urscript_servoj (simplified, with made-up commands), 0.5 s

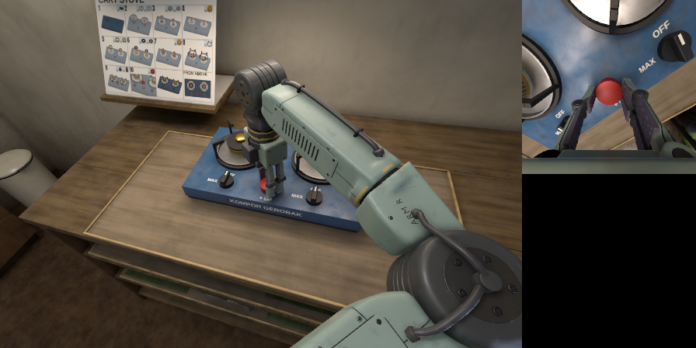R joints 30 94 -80 103 96 -99 -86, 682 186 96, 0 0 -100, -32 -95 0, 40. Torso joints 616. Base. Camera 390 -68 554, 49 46 -74, 62 -78 -8
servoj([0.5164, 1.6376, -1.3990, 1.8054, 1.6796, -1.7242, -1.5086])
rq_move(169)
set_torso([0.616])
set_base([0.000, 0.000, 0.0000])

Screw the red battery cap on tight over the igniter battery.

servoj([0.5237, 1.6800, -1.4296, 1.8047, 1.7135, -1.6816, -0.5385])
rq_move(189)
set_torso([0.614])
set_base([0.000, 0.000, 0.0001])
